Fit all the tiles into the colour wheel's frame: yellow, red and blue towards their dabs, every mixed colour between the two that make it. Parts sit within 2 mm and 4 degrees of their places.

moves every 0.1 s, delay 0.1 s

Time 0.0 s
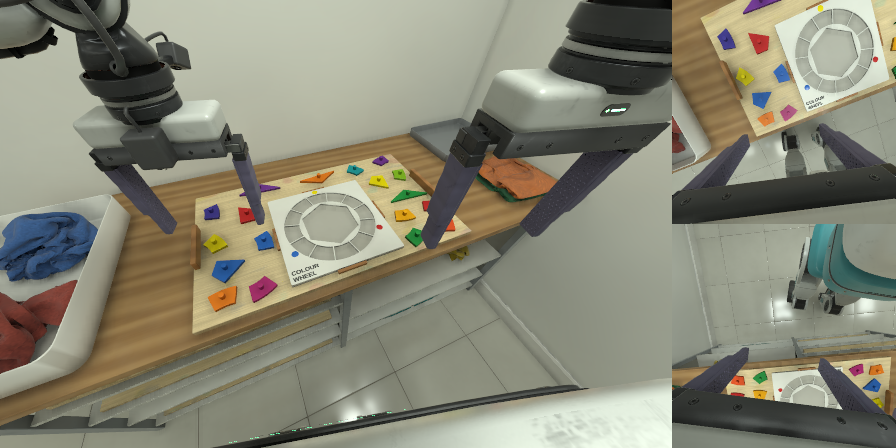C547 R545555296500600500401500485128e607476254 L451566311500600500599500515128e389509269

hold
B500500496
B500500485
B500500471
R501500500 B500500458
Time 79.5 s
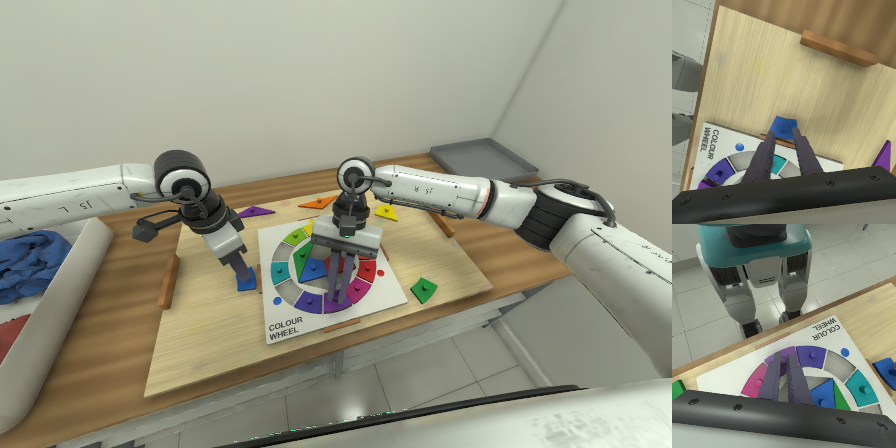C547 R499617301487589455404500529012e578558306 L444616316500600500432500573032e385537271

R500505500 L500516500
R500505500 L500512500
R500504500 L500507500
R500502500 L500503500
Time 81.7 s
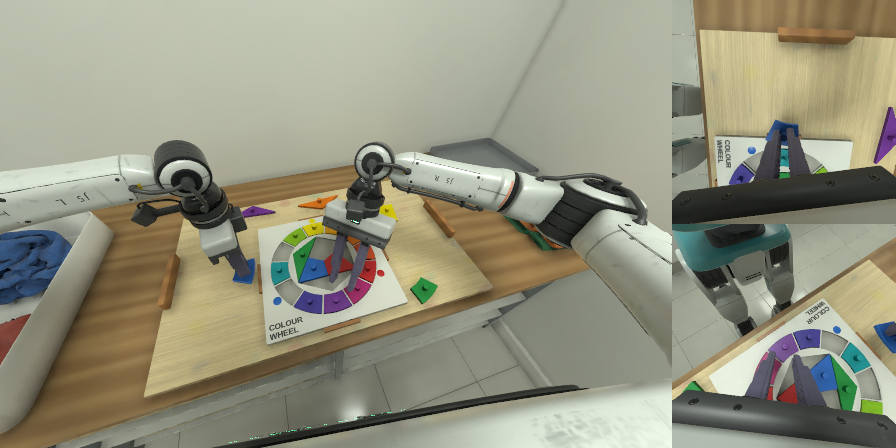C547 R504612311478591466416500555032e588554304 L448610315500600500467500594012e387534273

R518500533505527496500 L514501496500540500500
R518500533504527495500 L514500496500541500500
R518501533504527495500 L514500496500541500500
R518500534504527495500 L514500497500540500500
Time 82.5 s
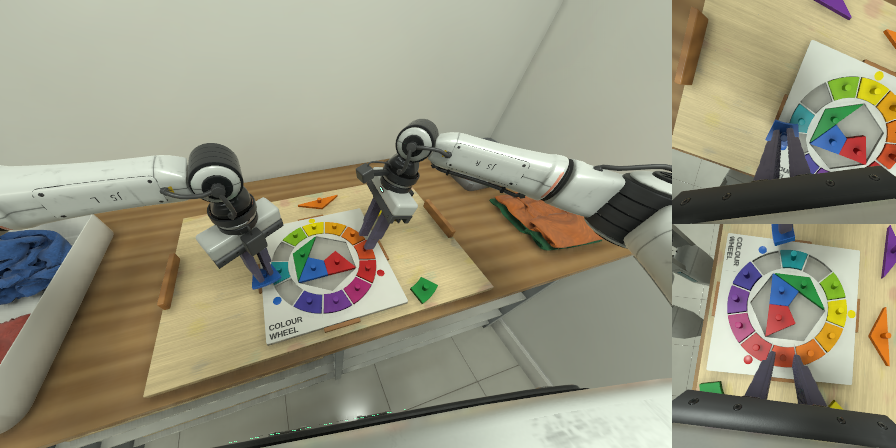C547 R518612339477597495480500598032e597548301 L460610312500600500574500568012e393534278

R518500533500526493500 L514500496500540500500e510500507
R518500533500526494500 L514501496500540500500e511499507
R518501533499527494500 L514502496500540500500
R518501533499527494500 L513503496500537500500
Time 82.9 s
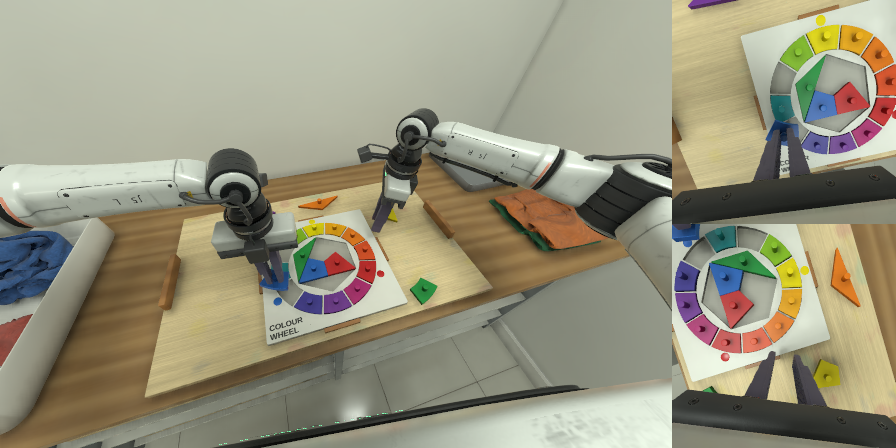C547 R527613356487599503526501597032e591546304 L467611310500600500600500504012e399534282

R518502533498527494500 L511507497500531500500
R517504531497525495500 L508512498500522500500
R515505527498522495500 L504515499500513500500
R511504521499517496500 L502513499500506499500
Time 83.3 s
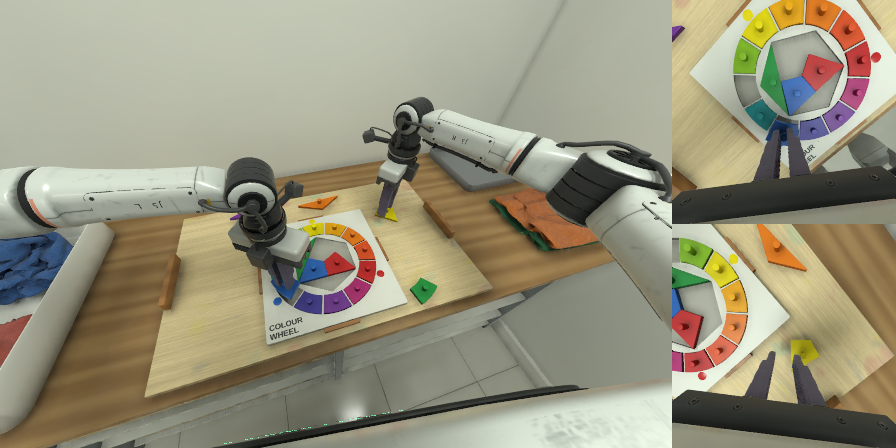C547 R534614368496600502558501581032e583545307 L471614309500600500594500466012e401536284

R507502514499511498500 L500509499
R504501508500506499500 L499505500
R502501504 L500502501
hold
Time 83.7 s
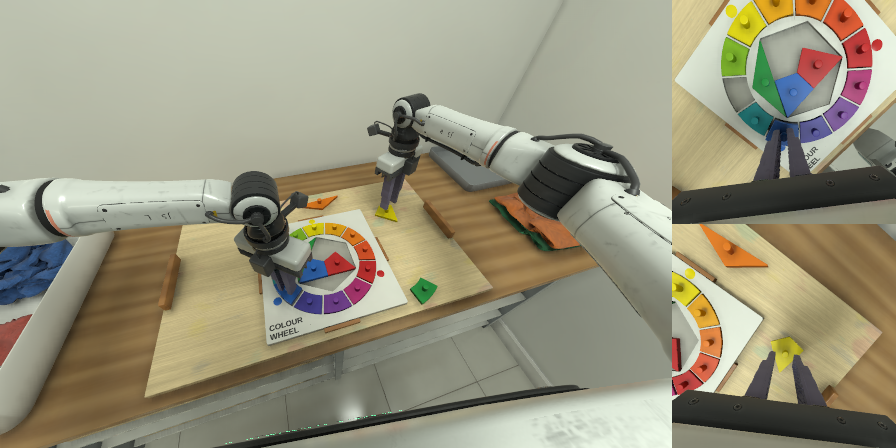C547 R538615375500600500573500569032e575544310 L471619308500600500592500461012e401538284

R500500500500500500500
hold
hold
R499506500 L500501499
R500512500 L500503499
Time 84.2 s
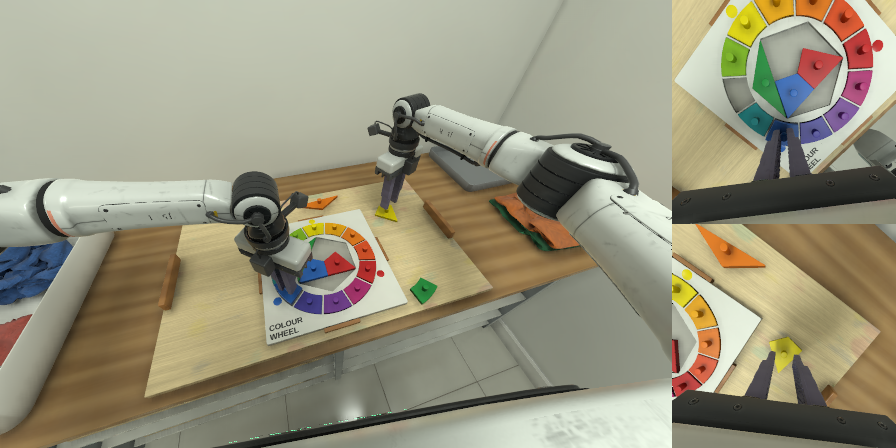C547 R538616375500600500573500569032e575545310 L471619308500600500592500461012e401538284

R500516500 L500505500
R500516500 L500506500
R500511500 L500505500
R500507500 L500504500
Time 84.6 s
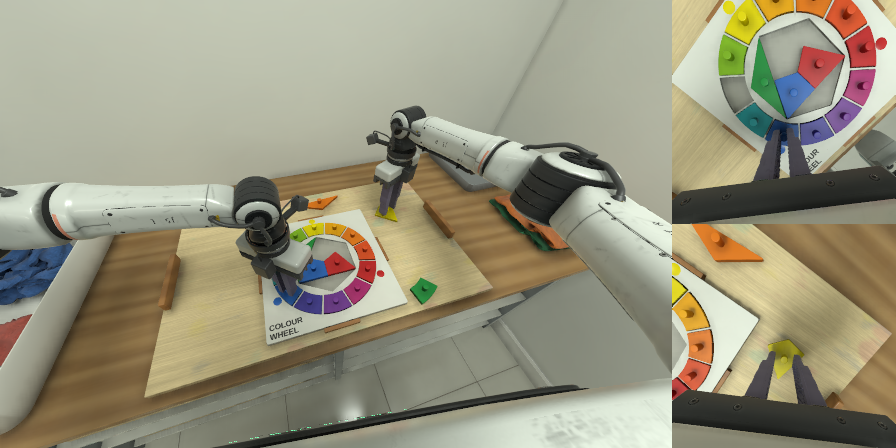C547 R538622375500600500573500569032e574547309 L471621308500600500592500461012e402539284

L500502500500501501500
L500501500
L500501500500500500500
hold
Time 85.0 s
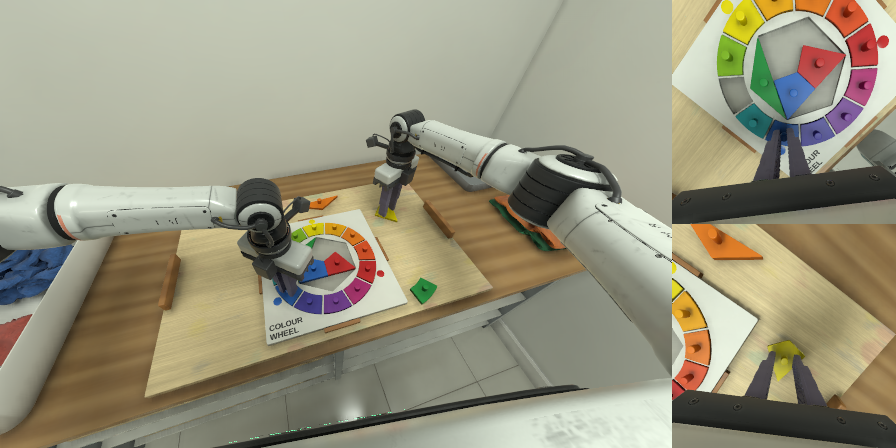C547 R538623375500600500573500569032e574548309 L472622309500600500592500460012e402540284

R500500500500500500468 L500501500500500500520
hold
hold
hold
hold
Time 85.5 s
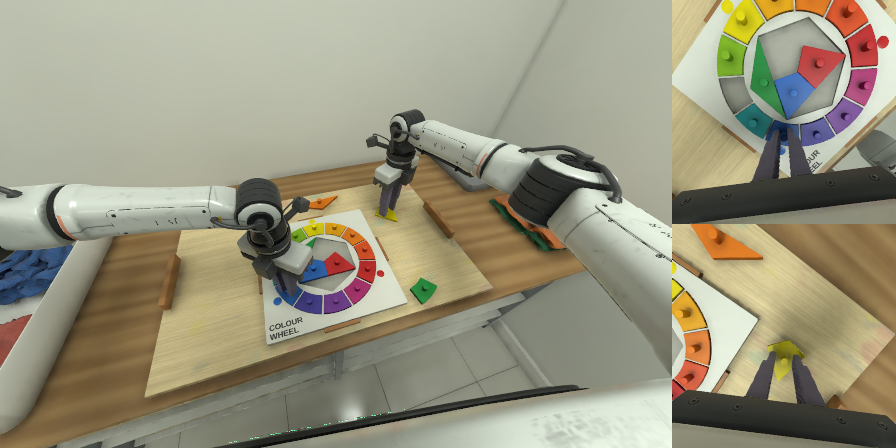C547 R538623375500600500573500569013e574548309 L472622308500600500592500460032e402540284

hold
R501499500 L500499500
R501494500 L500496500
R499487500500499500500 L500491500500499500500
R497480498500496500500 L498485502500495500500
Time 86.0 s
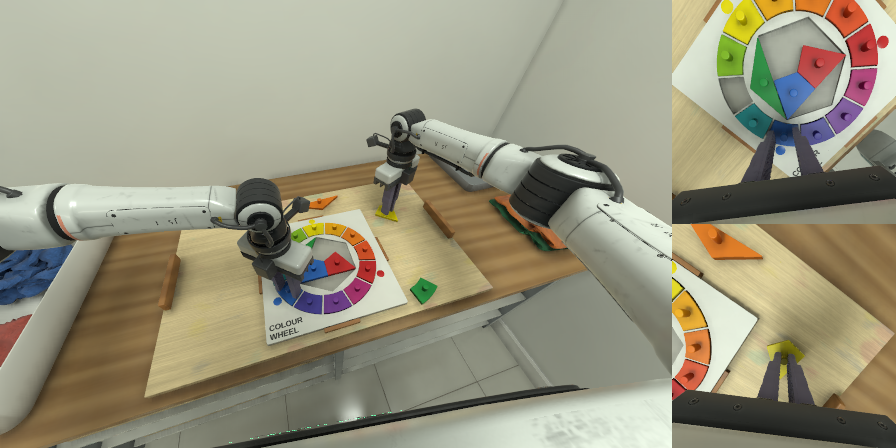C547 R538621375500600500573500569012e574547309 L472621308500600500592500460032e402539284

R494476496500491500500 L496481507499490500500
R489479492500483500500 L493484513499481500500
R484486488499475500500 L490489518498471501500
R480492486499469499500 L487494523498464500500
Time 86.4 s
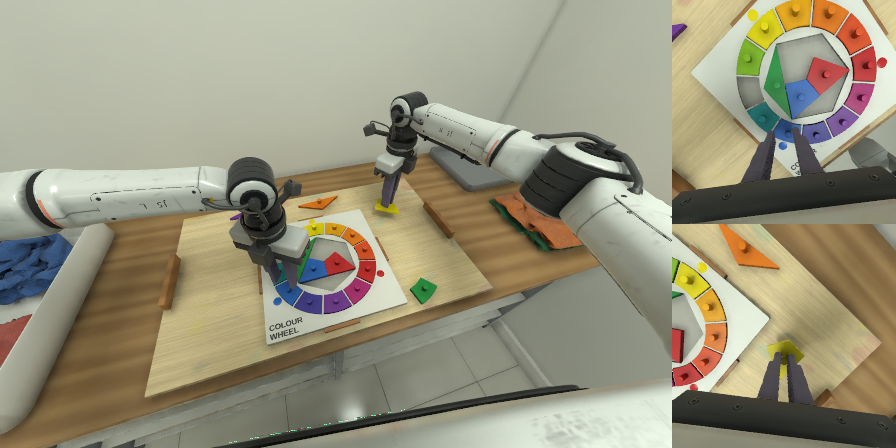C547 R535613373500600501562500579012e576544310 L470614311500600499597500476032e401536283

R478498484500465500500 L485498526498460500500
R477501482500463500500 L484500527498458500500
R478501482499463500500 L485500527498457499500e499499500
R477500482499463500500 L484500527498457499500
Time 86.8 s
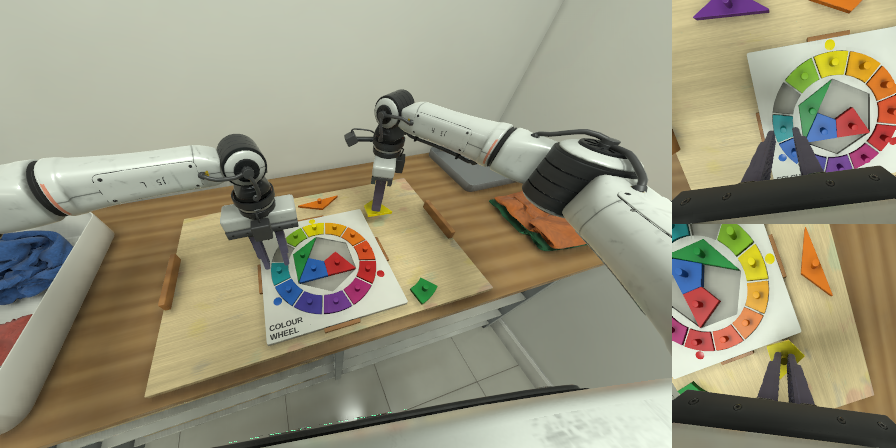C547 R525611365500600501507499600012e575543310 L463612324502600495590500543032e401536283

R476499482499463500500 L484500527499458498500
R476499483500463500500 L485500527499458498500
R477500483500463500500 L484500527499458498500
R477501483499464500500 L485500527500458498500
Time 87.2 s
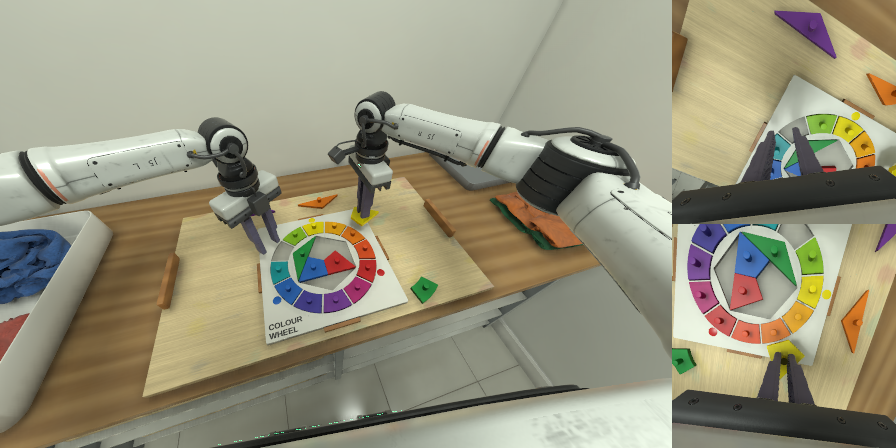C547 R516610358500600500458500591012e574542310 L456611334507600495553500585032e400536283

R477500483499464501500 L485500527500457498500
R477500483500463501500 L485500527500457498500
R477500483500463500500 L485500527501458498500
R476500482500463500500 L485500528502458498500
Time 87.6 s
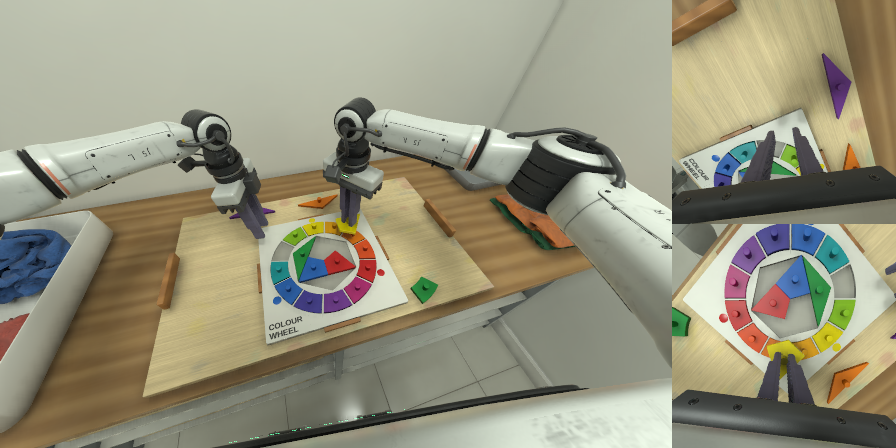C547 R504610350500600500412500548012e568542311 L449611348512599502482501598032e401537283

R477500483499463500500 L484500527502458498500
R477500483499463500500 L485501527502458498500
R478502483500465500500 L485501528502457498500e507497503
R481506485500470500500 L484502527502457499500
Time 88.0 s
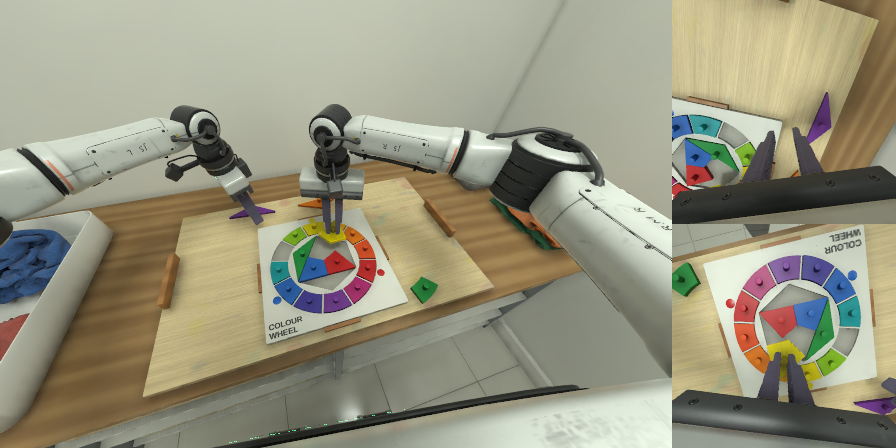C547 R494610342500600499400500493012e562542311 L442612360511599512426500567032e403537285

R485510489500475500500 L484503527503458499500
R491514493500484500500 L486505525503462500500
R495515497500492500500 L488504521503468500500
R498512499500497501500 L492503514502477500500
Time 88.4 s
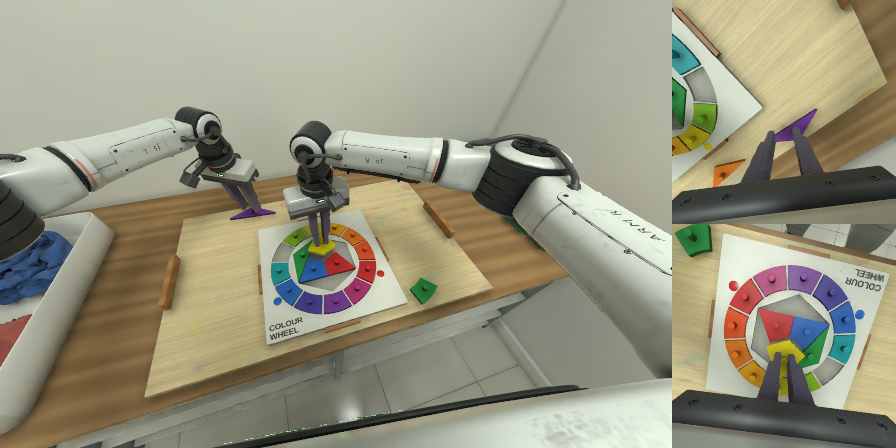C547 R489615338501600500407501463012e559544311 L436614370504598519402500518032e408538287

R500507499 L495502509501486500500
R500503500 L498501504501494501500
L499501501
L499500500500500500500
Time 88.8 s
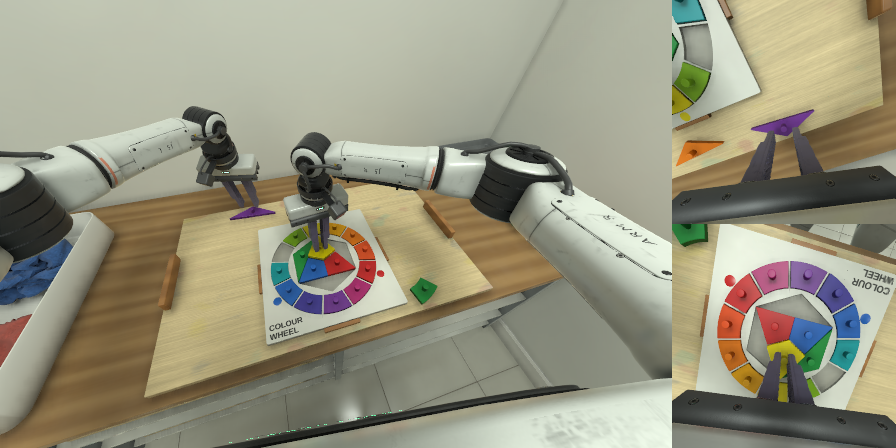C547 R488619337500600500408500460012e558546311 L433615374498598521400500494032e413539289

hold
L501500500
L501501500
R500501500 L500505500
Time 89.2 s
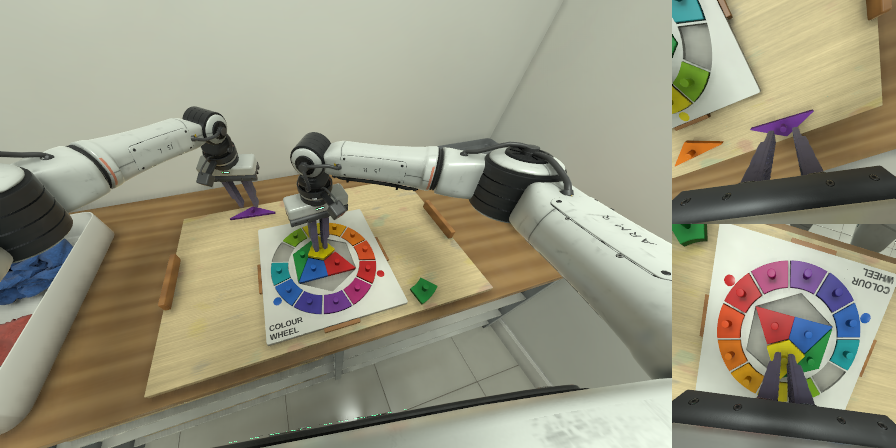C547 R488619337500600500408500461012e558546311 L433615374499598521400500494032e413539289

R500503500500500499500 L500511500
R501505500 L500514500
R500506500 L500514500
R500505500 L500511500
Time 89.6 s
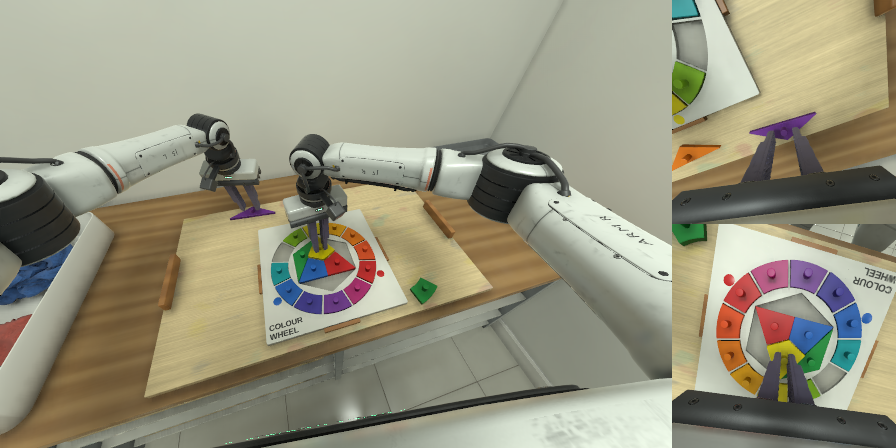C547 R488621337501600500408501461012e558547311 L433620374499598521400500494032e414542289

R500504500 L500507500
hold
hold
R500501500500500500520 L500500500500500500468
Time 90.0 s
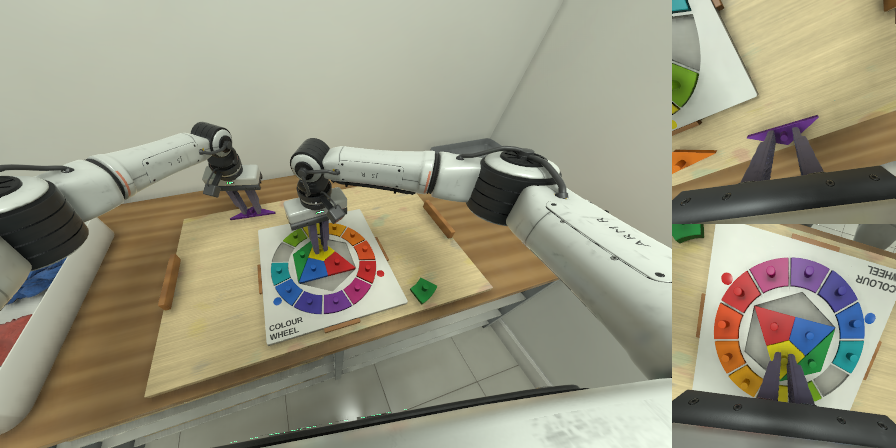C547 R488622337500600500408500461012e558547311 L433622374499598521400500494032e414543289

hold
hold
hold
R500500500
hold
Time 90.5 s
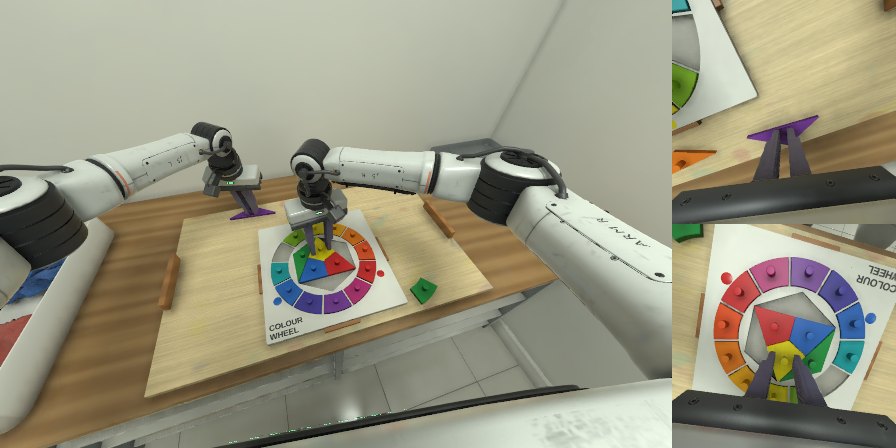C547 R488622337500600500408500461032e558548311 L433622374499598521400500494012e414543289

R500499500 L500499500
R500495500 L500494500
R501491500 L501488500500501500500
R503485499500502500500 L503480497500505500500
R506482497500505500500 L507476493500510500500
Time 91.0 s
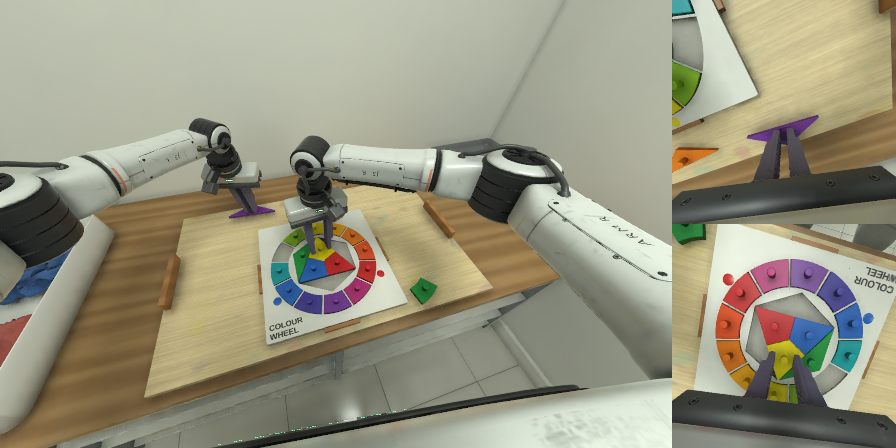C547 R488619337501600500408500461032e559546311 L433619374499598521400500496012e412540289

R511484494500509500500 L514479487500518500500
R518488492500513500500 L520486481500527500500
R522494491500516500500 L524492477499535500500
R524498490500518500500 L527497474499539500500
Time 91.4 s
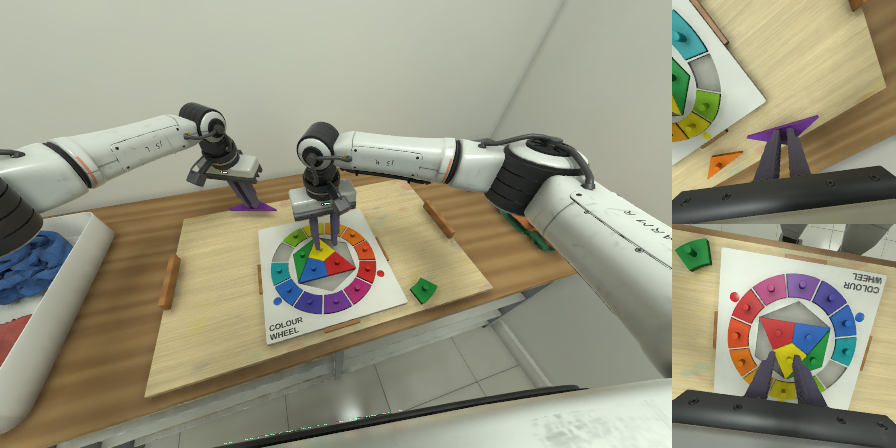C547 R494613334500600500403500476032e567543311 L440611368505598521404499529012e405536286

R526500489499519500500 L529500472499540499500
R526501488499520500500 L529501472499541499500
R526501488500520500500 L528501472499541500500
R526500489500519500500 L529500472500541500500
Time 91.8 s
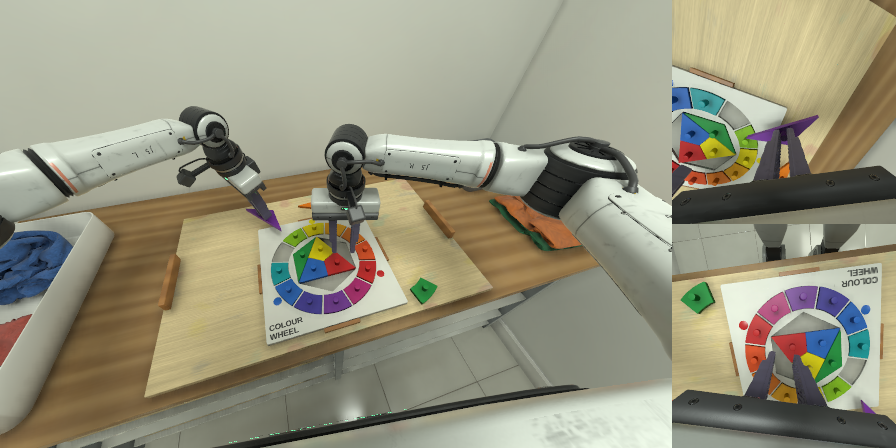C547 R506613330500600500400500506032e580544308 L453610356516598513439500579012e402538284

R525500489499519500500 L529500472500541500500
R525500489499520499500 L529500473500541500500
R526500489500520499500 L528500473499540500500e510499505
R526500489500519500500 L528501472499540500500
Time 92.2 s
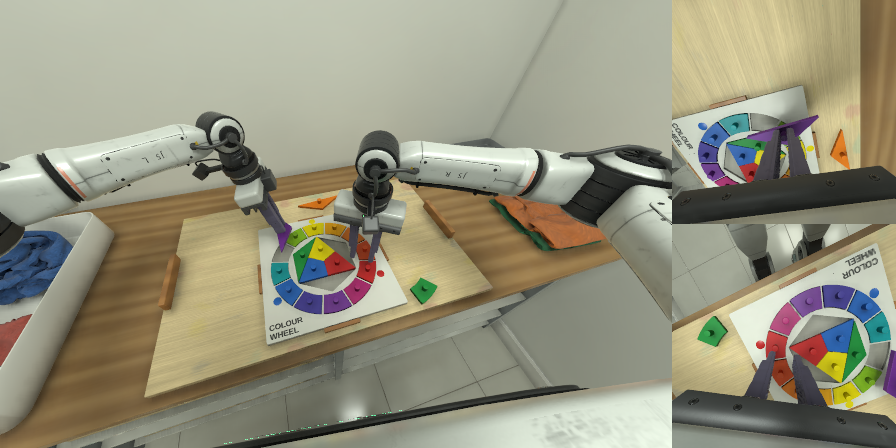C547 R517612325500600500407500536032e591545304 L466610343521598501497499600012e405538285

R526500489499519500500 L528500472500541500500
R525500488499519500500 L529499472500541500500
R525500488500519500500 L528500473500541500500
R526500489500519500500 L528500473499541500500
